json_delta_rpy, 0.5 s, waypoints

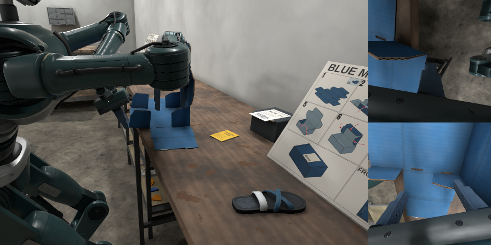R 448 -52 89, -4 -2 -100, 99 11 -5, 86. L 301 18 11, 38 -10 -92, -89 22 -40, 0. Base. Camera 181 -793 339, 37 85 -37, 92 -39 2

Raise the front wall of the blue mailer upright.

{"right": {"position": {"x": -2.0, "y": 0.0, "z": -13.5}, "rotation": {"roll": 0.0, "pitch": 2.7, "yaw": 0.5}, "grip": 0.79}, "left": {"position": {"x": 23.0, "y": -5.2, "z": 41.8}, "rotation": {"roll": -2.5, "pitch": -9.8, "yaw": 0.2}}, "base": {"forward": 0.3, "left": 0.2, "turn_left": 0.0}}
